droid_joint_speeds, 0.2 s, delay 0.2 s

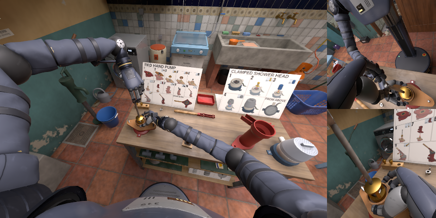R joints 37 13 -69 87 25 -29 82, 500 174 75, -13 81 -57, 99 15 0, 37, tips 14 12 124, 15 81 125, 6 45 62, -10 43 56, -22 42 51. L joints 108 36 -114 79 143 -90 -107, 497 179 275, 0 1 -100, 79 61 0, 21, tips 15 -29 124, 24 -65 125, 6 -64 125, -10 -41 63, -22 -40 58. Torso joints 791. Base. Head 5 50. Camera 127 6 648, 64 5 -76, 8 -100 0

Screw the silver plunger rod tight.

[0.01, 0.00, 0.00, 0.02, 0.01, -0.02, 0.00, 0.78, 0.000, 0.000, 0.000, 0.000, 0.000, 0.000, 0.000, 0.000, 0.000, 0.000, 0.000, 0.000, 0.000, 0.000, 0.000, 0.43, 0.53, -0.41, 0.83, -0.37, 1.40, 1.83, 0.78, 0.000, 0.000, 0.000, 0.000, 0.000, 0.000, 0.000, 0.000, 0.000, 0.000, 0.000, 0.009, 0.000, 0.000, 0.000, -0.007, 0.000, 0.000, 0.00, 0.00, 0.00]
